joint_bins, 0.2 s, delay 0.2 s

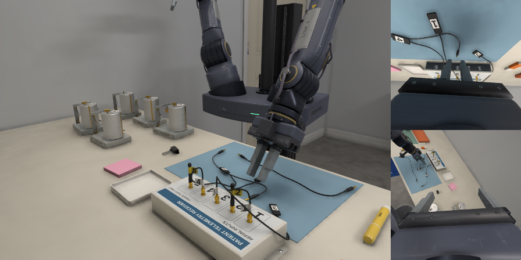R joints -19 -24 -7 107 1 52 121, 388 -204 471, 68 43 -59, 71 -58 40, 110. L joints 11 41 -8 101 -131 -6 97, 579 288 55, 54 -14 -83, 25 97 0, 21. Torso joints 522. Camera 1085 553 346, -72 -62 -32, -65 76 -4

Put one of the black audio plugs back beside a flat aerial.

128 128 128 128 128 128 128 255 132 104 148 153 128 154 142 57 128
